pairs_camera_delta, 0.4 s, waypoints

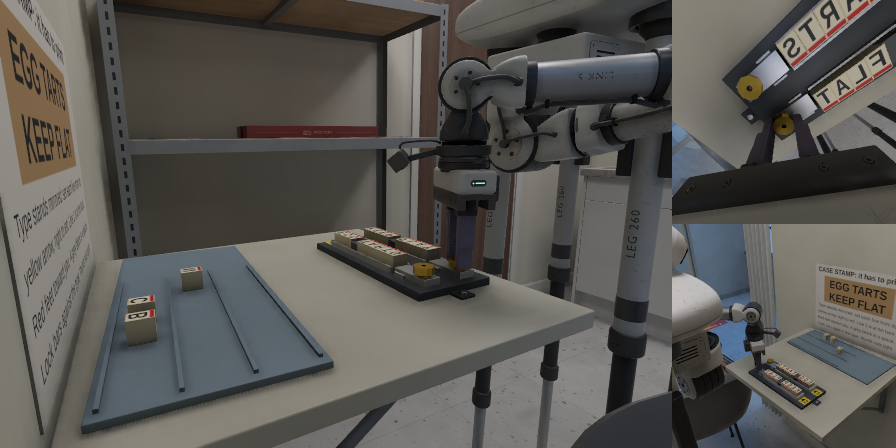R 171 45 553, 2 98 20, -4 -20 98, 27. Base. Camera 194, -2 -98 -20

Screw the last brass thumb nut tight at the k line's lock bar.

position x=+0 y=+0 z=+0 rotation rx=+1.2 ry=+45.8 rz=+9.4 grip=-9 | base forward=+0 left=+0 turn_left=+0.0
